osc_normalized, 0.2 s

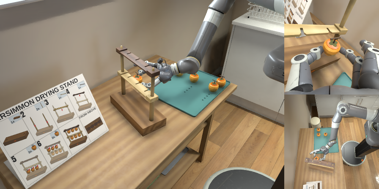R 675 298 951, 62 69 -36, 78 -58 23, 47, tips 0 -36 176, 30 95 176, 0 34 178, -30 98 175. Camera -125 995 1622, 61 -54 -58, -66 -75 1

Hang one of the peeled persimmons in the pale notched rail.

[0.008, 0.058, -0.007, -0.003, 0.002, 0.007, 0.57, 0.000, 0.000, 0.000, 0.000, 0.000, 0.000, 0.000, 0.000, 0.000, 0.000, 0.000, 0.000]
